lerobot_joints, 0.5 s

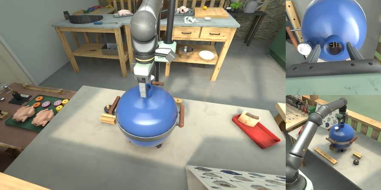R joints -18 56 -20 42 16 84 96, 721 136 312, 0 0 -100, 100 -1 0, 72. Torso joints 582. Base. Camera 1109 236 644, -70 -21 -68, -25 97 -4
{"j1.pos": -18.2, "j2.pos": 55.7, "j3.pos": -19.6, "j4.pos": 42.2, "j5.pos": 16.4, "j6.pos": 83.9, "j7.pos": 95.7, "grip.pos": 65, "t1.pos": 582.5, "forward.pos": 0.0, "left.pos": 0.0, "turn_left.pos": 0.0}

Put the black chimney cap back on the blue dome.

{"j1.pos": -16.6, "j2.pos": 52.2, "j3.pos": -19.5, "j4.pos": 40.8, "j5.pos": 14.2, "j6.pos": 88.4, "j7.pos": 88.4, "grip.pos": 33, "t1.pos": 582.4, "forward.pos": 0.0, "left.pos": 0.0, "turn_left.pos": 0.0}
